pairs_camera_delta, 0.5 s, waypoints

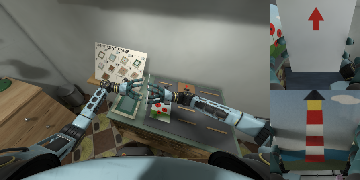R 76 25 532, -99 -11 10, 1 60 80, 112, tips 19 -71 128, 19 71 129, -19 71 129, -19 -72 128. L 38 5 548, 99 12 -9, 0 -60 -80, 112, tips 19 78 123, 19 -79 124, -19 -79 124, -19 78 124. Base. Camera 603, 0 -60 -80

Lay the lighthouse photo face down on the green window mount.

R: position x=-4 y=+0 z=+1 rotation rx=+0.2 ry=-0.3 rz=+0.4 grip=-1 thumb thumb_x=+0 thumb_y=+6 thumb_z=+2 index index_x=+0 index_y=-9 index_z=+4 middle middle_x=+0 middle_y=-10 middle_z=+4 ring ring_x=+0 ring_y=+8 ring_z=+3 | L: position x=+12 y=+1 z=-1 rotation rx=+0.0 ry=-0.4 rz=-0.4 thumb thumb_x=+0 thumb_y=+0 thumb_z=+0 index index_x=+0 index_y=+0 index_z=+0 middle middle_x=+0 middle_y=+0 middle_z=+0 ring ring_x=+0 ring_y=+0 ring_z=+0 | base forward=+0 left=+0 turn_left=+0.0
